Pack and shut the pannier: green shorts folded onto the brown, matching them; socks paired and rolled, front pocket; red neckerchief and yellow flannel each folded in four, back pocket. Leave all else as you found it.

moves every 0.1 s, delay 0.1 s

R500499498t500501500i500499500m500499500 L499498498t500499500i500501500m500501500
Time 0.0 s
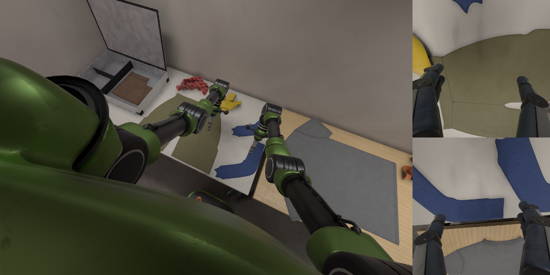C564 R574717347500600500543500590126t500425646i512574647m488574647e567632282 L513717386500600500457500410126t500575645i512426647m488426647e486626330 E526564

R499499499501501499500t500509500i500491500m500491500 L502497500501499500500t500491500i500509500m500509500
R498499499502504498500t500512500i500488500m500488500 L506496503504497500500t500488500i500512500m500512500
R497498499503507496500t500511499i500489499m500489499 L512493507507494499500t500489500i500511500m500511500
R496498498504511495500t500510499i500490499m500490499 L517491511510491499500t500489500i500511500m500511500
R495498497505513493500t500511500i500489500m500489500 L520488513512488499500t500489500i500511500m500511500
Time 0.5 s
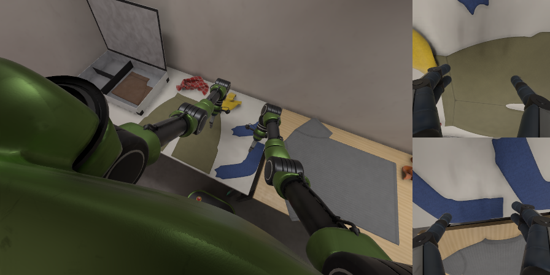C564 R573716347504600502549496587102t500440645i512559647m488559647e566635279 L516715389500600506462506408103t500561646i512441647m488441647e487627328 E526564

R493498498505515492500t500512500i500488500m500488500 L524487515513487499500t500489500i500511500m500511500
R493497497506516492500t500512500i500488500m500488500 L526485515514485498500t500489500i500511500m500511500
R492496496506517493500t500512500i500488500m500488500 L527483514513485497500t500489500i500511500m500511500
R492495494506518494500t500512500i500488500m500488500 L527482513513484496500t500489500i500511500m500511500
R490493492506518494500t500512500i500488500m500488500 L527480511512484496500t500489500i500512500m500512500
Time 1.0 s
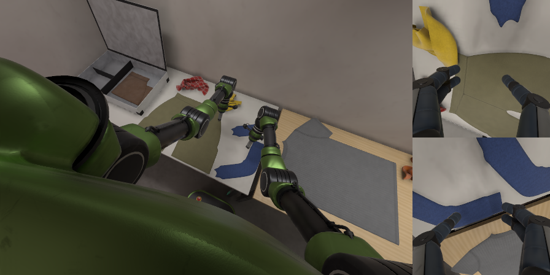C564 R571715347514599508564485575069t500456645i512542647m488542647e564640272 L525710395499597522479522405071t500545646i512456647m488456647e489628326 E526564

R490491490505518495500t500501500i500499500m500499500 L527480509512483495500t500489500i500512500m500512500
R489490488505518495500t500509498i500493499m500493499 L527479507511483495500t500495499i500504499m500504499
R488489487505518496500t500504500i500496500m500496500 L528478505510483494500t500485497i500511498m500511498
R487489485505518497500t500505500i500495500m500495500 L528477504509483493500t500496499i500503499m500503499
R486487484505519499500t500507499i500494499m500494499 L527476502508483492500t500488498i500510499m500510499
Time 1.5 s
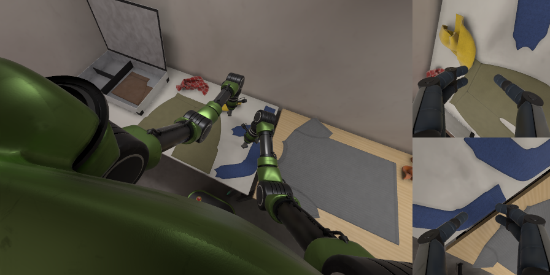C564 R567712343524597510580475555048t500467645i512532646m488532646e560646262 L537702400498593537504537407040t500528644i512471646m488471646e491630323 E526564

R486486482505519499500t500517495i500487497m500487497 L527476501508483492500t500504501i500498501m500498501
R484485480505519500500t500504500i500496500m500496500 L527475499507483491500
R484484479504519501500t500493502i500504501m500504501 L527475496506483491500
R483484477504519502500t500490503i500507502m500507502 L527474494505482490500
R483483476503519502500 L527474492503482489500
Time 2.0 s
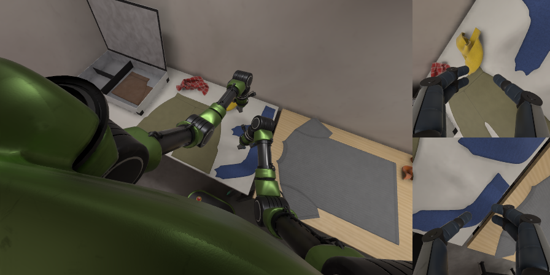C564 R560705335527596509592472527041t500470645i512529646m488529646e558651248 L549691400498589546534544417043t500531645i512470647m488470647e493632319 E526564

R482482475503518503500 L527474490503483489500
R482480474503518503500 L526474489502483488500
R481479473503518505500 L526474487501484488500
R480479471502518506500 L526473485499484487500
R479478470501518507500 L526473483498484487500
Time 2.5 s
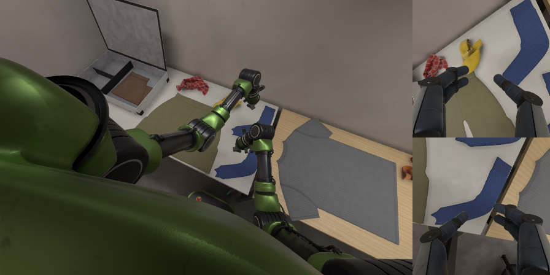C564 R553698324524597506597476501045t500469645i512530647m488530647e557654235 L560681396501588548560538429044t500531645i512470647m488470647e495634315 E526564

R479477469501518507500 L526473482498484487500
R478476469501517507500 L526473480497485487500
R478475468501517508500 L526473479496485486500
R477474467500516509500 L526473477495486486500
R478473467499516510500 L525472476494487485500
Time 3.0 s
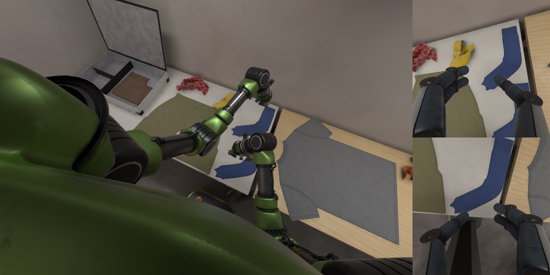C564 R545689313515599503597486479045t500469645i512530647m488530647e557655225 L571671389507589546578524442044t500531645i512470647m488470647e496635312 E526564

R478473468499515510500 L523473475493488486500
R480474470499513510500 L521475476493489487500
R483478474499511508500 L517480479494491489500
R487483479499508506500 L513484483496493492500
R491489486500506504500 L508489488497496495500
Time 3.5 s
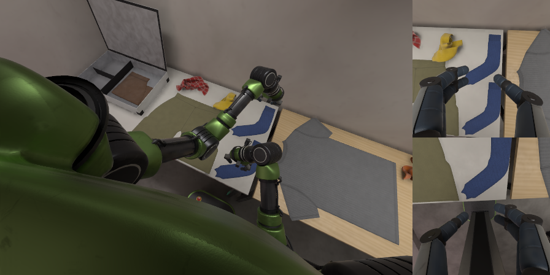C564 R536678300502600500591498459045t500469645i512530647m488530647e557655213 L580661380516591539589503455044t500531645i512470647m488470647e497637308 E526564

R495494492500503502500
hold
L499499499500500499500
hold
hold
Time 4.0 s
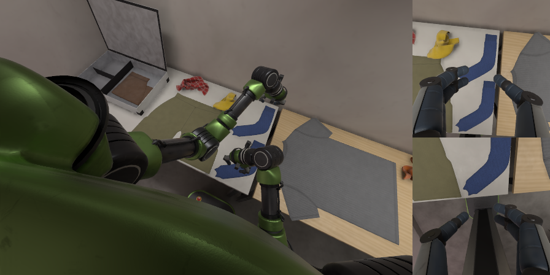C564 R535677298500600500590500457045t500469645i512530647m488530647e558654211 L582659378518591538590500457044t500531645i512470647m488470647e497637308 E526564

L499499499
hold
L499499498
R498499499
hold
L499498499
R499500499
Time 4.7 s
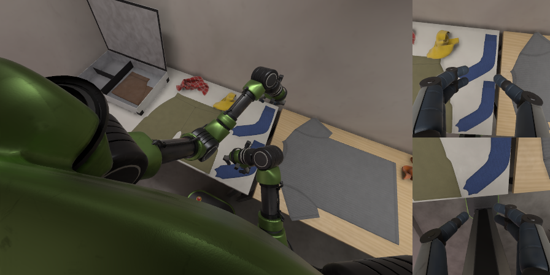C564 R535677298500600500590500457045t500469645i512530647m488530647e558655211 L582659378518591538590500457044t500531645i512470647m488470647e497637308 E526564

hold
L499499499
hold
B500504500
B500509500
B500516500
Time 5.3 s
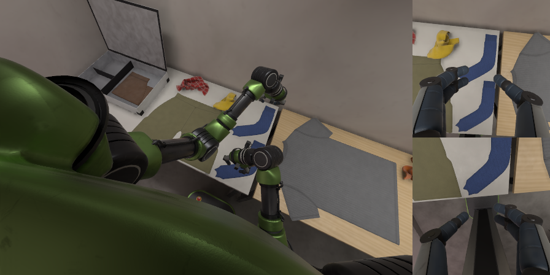C564 R534677298500600500590500457045t500469645i512530647m488530647e556655212 L581659378518591538590500457044t500531645i512470647m488470647e496637308 E526564

B500522500
B500529500
B500535500
B500541500
B500546500
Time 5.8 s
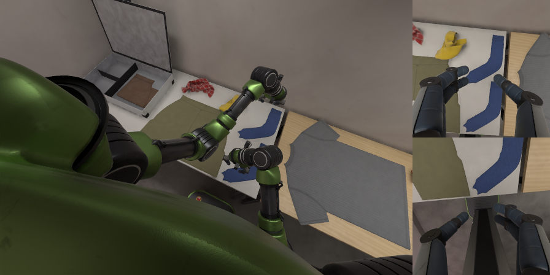C564 R534677298500600500590500457045t500469645i512530647m488530647e559655211 L581659378518591538590500457044t500531645i512470647m488470647e498637307 E526564

B500551500
B500555500
B500559500
B500563500
B500567500
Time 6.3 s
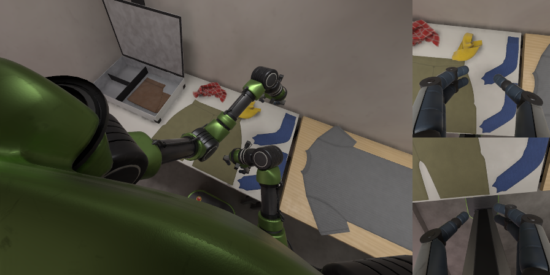C564 R535677298500600500590500457045t500469645i512530647m488530647e560654210 L581659378518591538590500457044t500531645i512470647m488470647e499637306 E526564

B500570500
B500572500
B500573500
B500574500
B500574500
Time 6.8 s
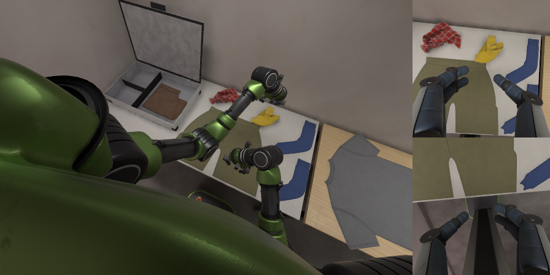C564 R535677298500600500590500457045t500469645i512530647m488530647e561654209 L582659378518591538590500457044t500531645i512470647m488470647e500637306 E526564

B500574500
B500573500
B500572500
B500571500
B500569500
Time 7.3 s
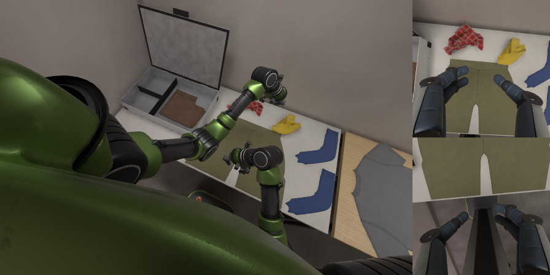C564 R535677298500600500590500457045t500469645i512530647m488530647e561654209 L582659378518591538590500457044t500531645i512470647m488470647e500637306 E526564

B500565500
B500561500
B500557500
B500553499
B500548499
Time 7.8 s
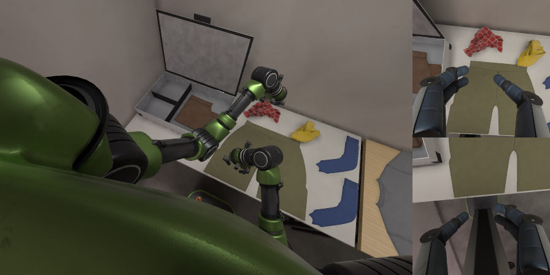C564 R535677298500600500590500457045t500469645i512530647m488530647e561654210 L582659378518591538590500457044t500531645i512470647m488470647e500637306 E526564

B500544500
B500538501
B500532500
B500525500
B500519500
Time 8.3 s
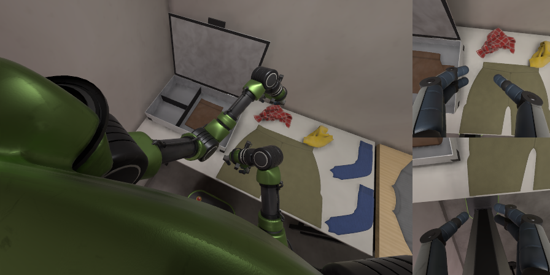C564 R535677298500600500590500457045t500469645i512530647m488530647e559654211 L582659378519591538590500457044t500531645i512470647m488470647e498637307 E526564

B500513500
hold
hold
hold
hold
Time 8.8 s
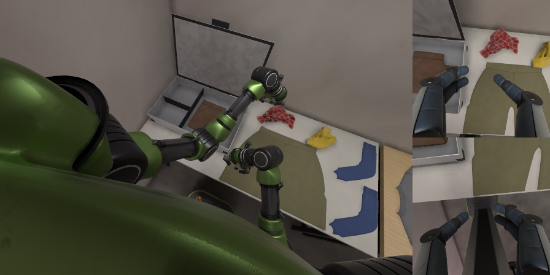C564 R535677298500600500590500457045t500469645i512530647m488530647e558654211 L582659378518591538590500457044t500531645i512470647m488470647e497637307 E526564

hold
hold
hold
R499501499 L498501499
R499506499e500506501 L499505499e500506501
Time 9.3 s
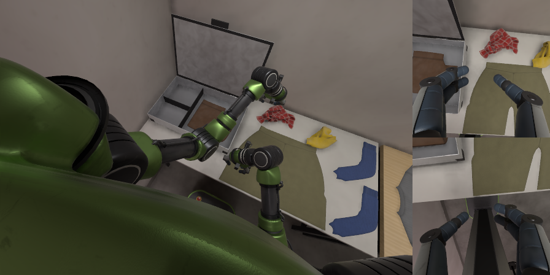C564 R535677298500600500590500457045t500469645i512530647m488530647e558654211 L582659378518591538590500457044t500531645i512470647m488470647e497637308 E526564

R500513499e500513501 L500512499e501513501
R500520499e500522502 L500520499e501520501
R499526499e500526501 L500526499e501525501
R499532499e500528499 L499532499e499528500
R499533499e500528499 L499532499e499529500
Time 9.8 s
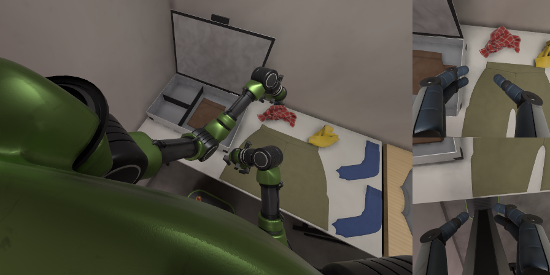C564 R535677298500600500590500457045t500469645i512530647m488530647e558653211 L582659378518591538590500457044t500531645i512470647m488470647e497636308 E526564

R499531499e500528500 L499530499e500528500
R499528499e500528501 L499527499e500527501
R499527499e500528501 L499527499e500527501
R499527499e500528501 L499527499e500527501
R499528500e500528501 L499528500e500527501
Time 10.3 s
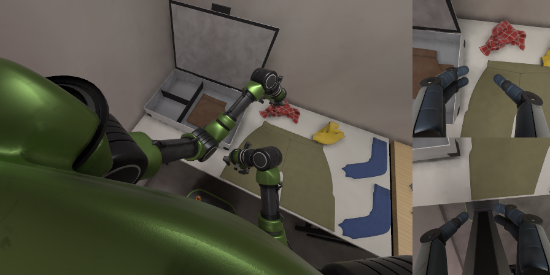C564 R535678298500600500590500457045t500469645i512530647m488530647e558654210 L581661378518591538590500457044t500531645i512470647m488470647e496638307 E526564

R499527500e500528501 L499526500e501527501
R500527499e500528501 L499526499e501527501
R500528499e500528501 L499527499e500527501
R500527499e500528501 L499527499e500527500
R499526499e500528501 L499526499e501527501
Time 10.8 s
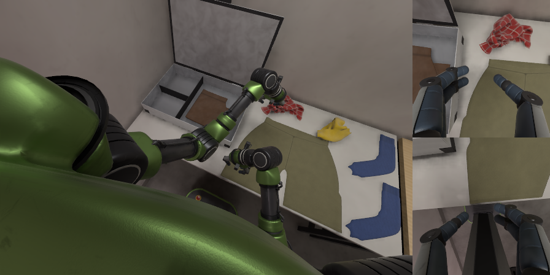C564 R535679298500600500590500457045t500469645i512530647m488530647e558653210 L581661378518591538590500457044t500531645i512470647m488470647e496636307 E526564

R499527499e500528501 L500527499e501527501
R499527499e500528501 L500527499e501527501
R499527500e500528501 L500527499e501527501
R499525500e500528502 L499524499e501527501
R499521500e500528504 L499520499e502526502
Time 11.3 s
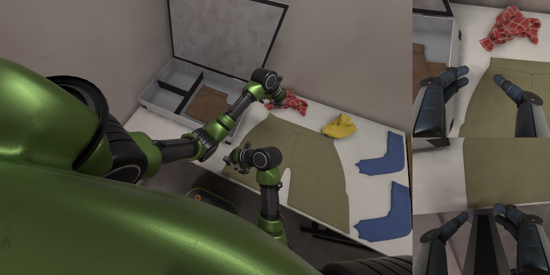C564 R535678298500600500590500457045t500469645i512530647m488530647e558653210 L582661378518591538590500457044t500531645i512470647m488470647e497636307 E526564

R499515499e500522504 L499514499e502520502
hold
hold
hold
Rt500501500i500499500m500499500 L500501499i500501500m500501500
R499503499t500505500i500495500m500495500 L503506501t500496500i500505500m500505500
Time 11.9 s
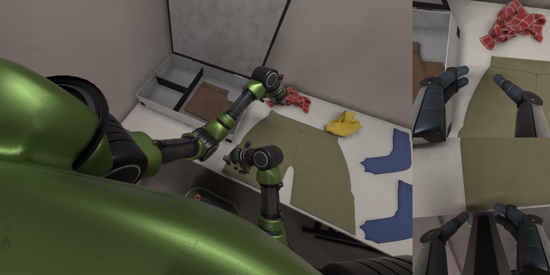C564 R535676298500600500590500457045t500469645i512530647m488530647e558654211 L582659378518591538590500457044t500531645i512470647m488470647e497637308 E526564

R498505499 L508513502500500499500
R496508499t500505500i500495500m500495500 L514521503500500498500t500496500i500505500m500505500
R495511499t500503499 L519528504500500497500t500499500i500501500m500501500
R494514498t500510497i500492498m500492498 L524534505501500496500t500494499i500505499m500505499
R494515498t500503499i500498499m500498499 L526538506501500496500t500497500i500502500m500502500
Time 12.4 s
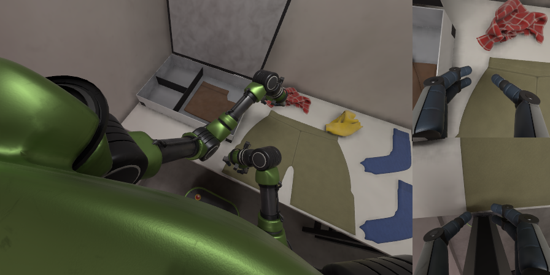C564 R534679298500600500590500457032t500475645i512524647m488524647e558654210 L587666379520590538590498457034t500527645i512475646m488475646e499636308 E526564

R493515498t500507499i500494499m500494499 L528539506501500495500t500495499i500504499m500504499
R493515499t500496502i500502501m500502501 L527539507501500495500t500490497i500509498m500509498
R493515499 L525537506t500501501i500499501m500499501
R494513499 L522532505501499496500i500497501m500497501
R495510499 L518526504
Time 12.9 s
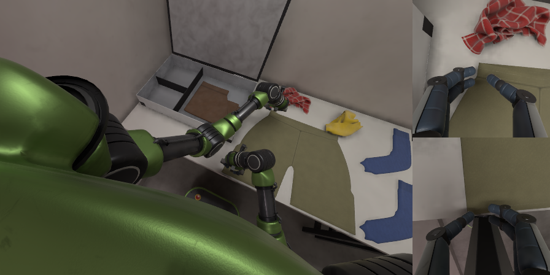C564 R532685298500600500590500457027t500478645i512521646m488521646e559654208 L597681382524589539590494457019t500518643i512482645m488482645e503632310 E526564

R496507499 L513519502500500497500
R497504499 L508510501
L503505500
hold
hold
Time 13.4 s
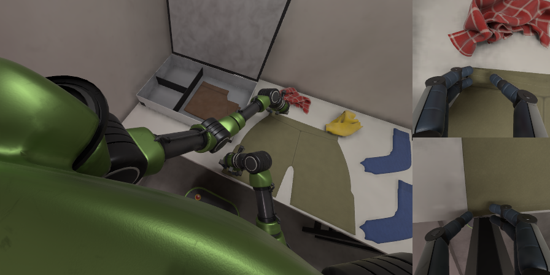C564 R530688298500600500590500457029t500476646i512522646m488522646e559654207 L602689384527588539590491457029t500524646i512477646m488477646e507628313 E526564

hold
R500502499 L500500499501500502500
R500505499 L501502499502500504500
R500508499 L503505498504500507500
R500510499 L503508498505500509500
R500511499 L504508498506499510500
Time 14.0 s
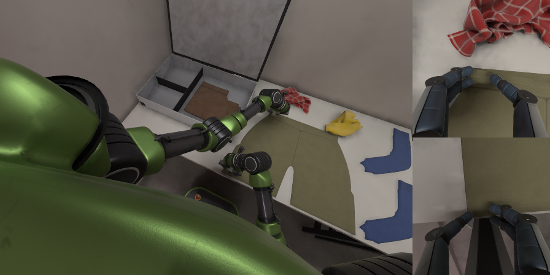C564 R530690297500600500590500457029t500476646i512522646m488522646e559654207 L603690384523588541590497457029t500524646i512477646m488477646e510625313 E526564

R499511500 L505508498505500510500
R499510500 L503506498505500509500
R499508499 L502504498503500507500
L501502498502500504500
hold
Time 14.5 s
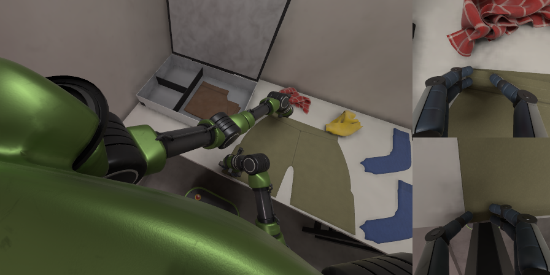C564 R530694297500600500590500457029t500476646i512522646m488522646e559654206 L604693383511588547590511457029t500524646i512477646m488477646e516619314 E526564

hold
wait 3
R499500500
R499501500
hold
R499502499
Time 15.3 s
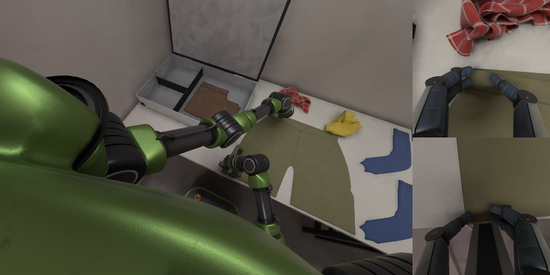C564 R530695297500600500590500457029t500476646i512522646m488522646e559654206 L605693383511588547590512458029t500524646i512477646m488477646e516619314 E526564

hold
hold
hold
Rt500504500i500496500m500496500
R499501500t500505500
Rt500505500i500495500m500495500
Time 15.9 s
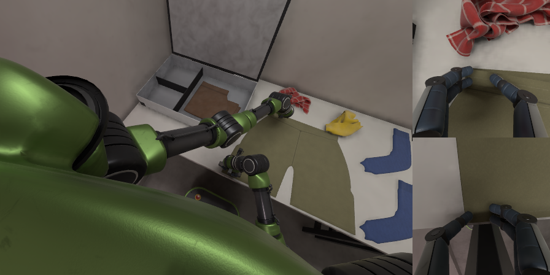C564 R530695297500600500590500457026t500478646i512521646m488521646e559654205 L605693383511588547590512458029t500524646i512477646m488477646e516619314 E526564

R499501500t500505500i500495500m500495500
Rt500505500i500495500m500495500
Rt500505500i500495500m500495500
Rt500506500i500495500m500495500
Rt500506500i500494500m500495500
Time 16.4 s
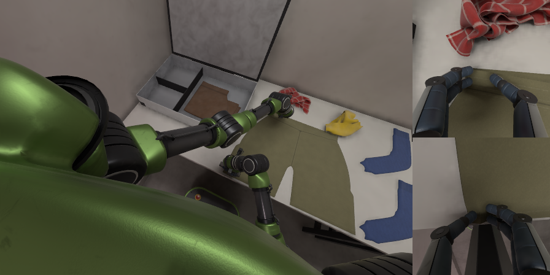C564 R530695298500600500590500457015t500484646i512516647m488516647e559654206 L605693383511588547590512458029t500524646i512477646m488477646e516619314 E526564

Rt500506500i500494500m500494500
Rt500507500i500494500m500494500
Rt500507499i500494499m500493499
Rt500507499i500494499m500493499
R499501499t500507499i500494499m500493499
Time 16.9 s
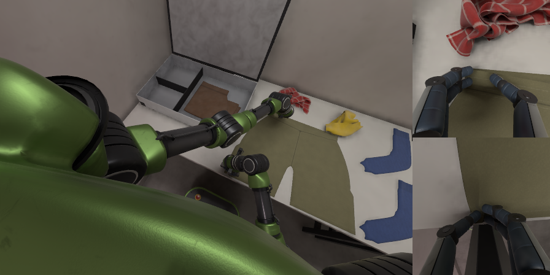C564 R530695298500600500590500457000t500492646i512508647m488511647e559654206 L605693383511588547590512458029t500524646i512477646m488477646e516619314 E526564

Rt500502499i500494500m500498499
R499501499
Rt500505498i500497499m500496499
Rt500515493i500490495m500489496
Rt500525486i500483490m500481491
Rt500531480i500477486m500476487
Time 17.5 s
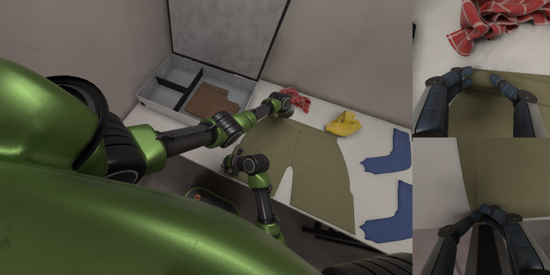C564 R530695298500600500590500457000t500493647i512507648m488509647e559654206 L605693383511588547590512458029t500524646i512477646m488477646e516619314 E526564

Ri500476487m500479489
Rt500529482
hold
hold
R499501499
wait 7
L498500499
L498501499
hold
L499501500
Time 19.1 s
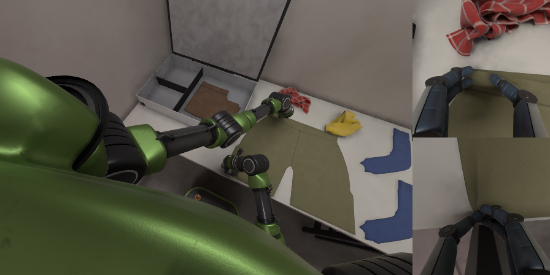C564 R530695298500600500590500457000t500495645i512507647m488505645e559654206 L605694383511588547590512458029t500524646i512477646m488477646e516619314 E526564

L499501500
L499502499
L499502499
L499502499
hold
